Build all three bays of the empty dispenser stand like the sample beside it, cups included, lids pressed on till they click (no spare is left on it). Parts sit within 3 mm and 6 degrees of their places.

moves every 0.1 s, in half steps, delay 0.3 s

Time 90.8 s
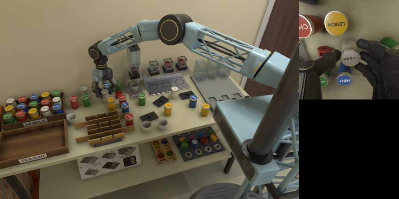C541 R437719516500600499402500480039t500471675i530524677m500533679r470525677e529596469

R498508498
Rt500507498m500490497
Rt500506498
hold
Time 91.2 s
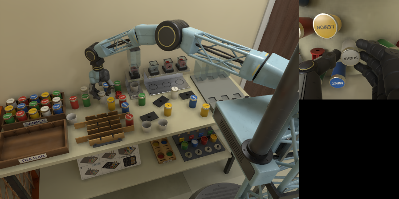C541 R434720514500600499402500480039t500470676i530523677m500532679r470524677e527601466

Rt500504499m500493498
Rt500501500m500498500
Rt500499500m500500501
Ri500501500m500501500r500501500
Rt500499500i500502500r500502500
Rt500499500m500501500
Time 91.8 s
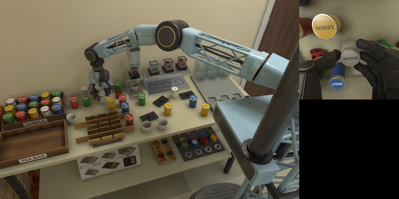C541 R434720514500600499402500480041t500469676i530523677m500533679r470524677e527602466

Rt500497500i500504500m500503500r500504500
Rt500493500i500509501m500506500r500509501
Rt500491500i500512501m500507499r500512501
Rt500493500i500510501m500504499
Ri500507500m500500499r500506500
